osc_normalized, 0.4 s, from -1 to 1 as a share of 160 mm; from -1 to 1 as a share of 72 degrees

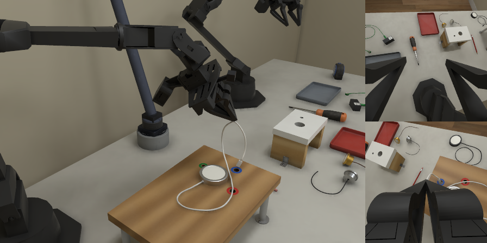R 321 -118 232, 43 37 -82, 41 -89 -19, 0. L 224 503 314, 55 -28 -79, -31 -94 11, 66. Camera 588 -669 540, -51 72 -47, 82 58 0

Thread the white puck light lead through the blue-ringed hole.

[0.000, 0.000, 0.000, 0.000, 0.000, 0.000, 1.00, 0.000, 0.000, 0.000, 0.000, 0.000, 0.000, -1.00]
